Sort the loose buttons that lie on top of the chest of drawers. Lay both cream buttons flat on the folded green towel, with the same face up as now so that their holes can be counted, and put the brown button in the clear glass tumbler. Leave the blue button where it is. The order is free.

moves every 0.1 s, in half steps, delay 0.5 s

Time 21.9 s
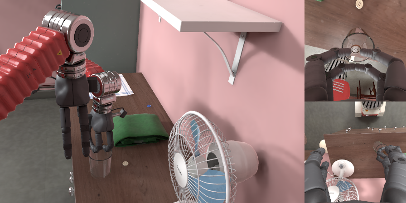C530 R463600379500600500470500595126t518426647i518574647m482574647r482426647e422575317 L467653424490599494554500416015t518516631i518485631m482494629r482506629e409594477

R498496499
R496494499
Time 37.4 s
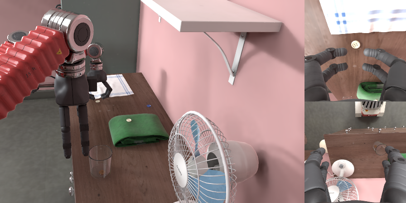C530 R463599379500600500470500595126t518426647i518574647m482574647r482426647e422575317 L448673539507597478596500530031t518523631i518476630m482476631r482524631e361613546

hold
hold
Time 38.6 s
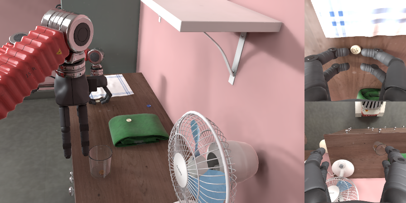C530 R463599379500600500470500595126t518426647i518574647m482574647r482426647e422575317 L448679538506598479595500530021t518518630i518481630m482482631r482518631e362615546

L498500499i500499500m500505500r500495500
L497498501m500505500r500495500
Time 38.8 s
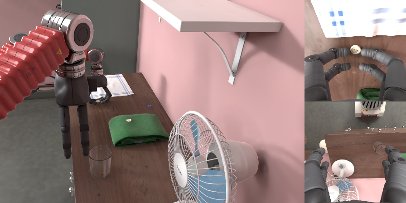C530 R463599378500600500470500595126t518426647i518574647m482574647r482426647e422575317 L448679538506598479595500530018t518517630i518484630m482485631r482515631e362615546

Lt500498500i500501500m500501499r500499499
L498498499t500495499i500505498m500503497r500497497
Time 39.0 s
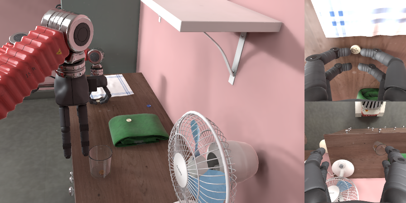C530 R463599378500600500470500595126t518426647i518574647m482574647r482426647e422575317 L448679538506598479595500530016t518517631i518484631m482488631r482512631e362615546

Lt500494499i500507498m500505497r500495497
hold
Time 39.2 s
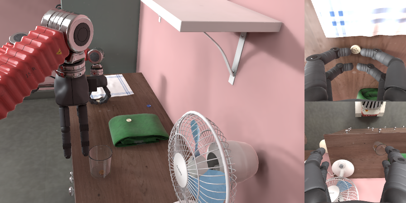C530 R463599379500600500470500595126t518426647i518574647m482574647r482426647e422575317 L448679538506598479595500530017t518518630i518484631m482490631r482510631e362615546

hold
hold
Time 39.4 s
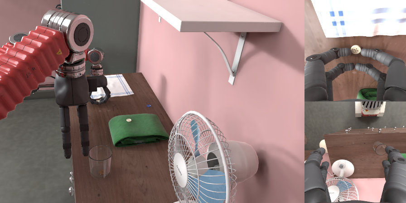C530 R463599379500600500470500595126t518426647i518574647m482574647r482426647e422575317 L448679538506598479595501530018t518518630i518484630m482493631r482507631e362615546

L498490499
L498482499
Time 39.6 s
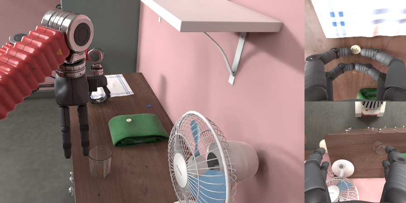C530 R463599379500600500470500595126t518426647i518574647m482574647r482426647e422575317 L448679538506598479595500530016t518516630i518485630m482493630r482507630e362615546

L501460496500492500500t500497498i500506497m500503498r500497498
L505440491500484500500i500504498m500502499r500498499
L524430472501480498500
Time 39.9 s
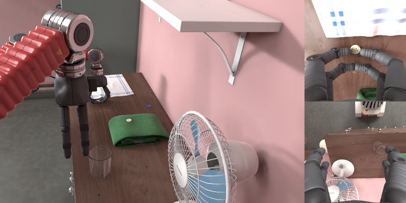C530 R463599379500600500470500595126t518426647i518574647m482574647r482426647e422575317 L448679538506598479595500530016t518516631i518485631m482494630r482506630e362615546

L542436448500480500500
L558454430500480500500m500502499r500498499
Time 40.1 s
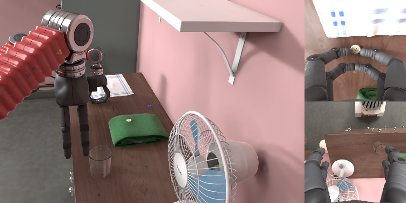C530 R463599379500600500470500595126t518426647i518574647m482574647r482426647e422575317 L448678538506598479595501530015t518516631i518485631m482494630r482506630e362615546

L567472423500480500500e557472460
L567486421498480499500e562478457
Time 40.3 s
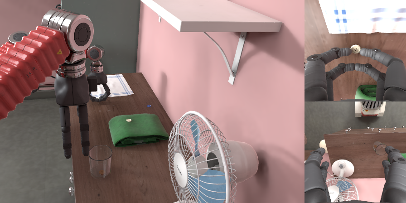C530 R463599379500600500470500595126t518426647i518574647m482574647r482426647e422575317 L448673538507598479594501534015t518516631i518485631m482494630r482506630e362614546

L568488419498480499500e561482453
L569490417501480498500
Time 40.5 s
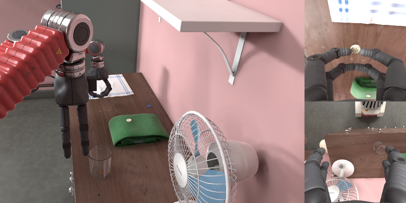C530 R463599379500600500470500595126t518426647i518574647m482574647r482426647e422575317 L453665533509598480591500542015t518516631i518485631m482494630r482506630e365609543

L571490418501480498500
L569490417499480497500
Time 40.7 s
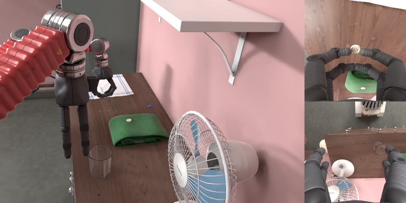C530 R463599378500600500470500595126t518426647i518574647m482574647r482426647e422575317 L458662527510598481588500547015t518516631i518485631m482494630r482506630e368608541

L568490419498480499500
L568490419500480500500
